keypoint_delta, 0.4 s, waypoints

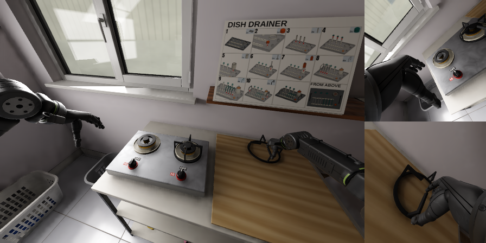R 487 518 465, 0 100 0, 26 0 96, 49, tips 13 -3 104, 12 81 105, 5 36 62, -8 34 55, -18 32 50. L -327 282 333, 0 100 0, -23 0 -97, 81, tips 13 10 103, 18 -89 104, 3 -90 105, -11 -90 102, -24 -88 86. Base. Camera 1368, 0 56 83, 100 0 0

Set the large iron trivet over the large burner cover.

R500500500507500526493500474t500518500i500484499m500501500r500500500l500500500 L501500500 B500500500
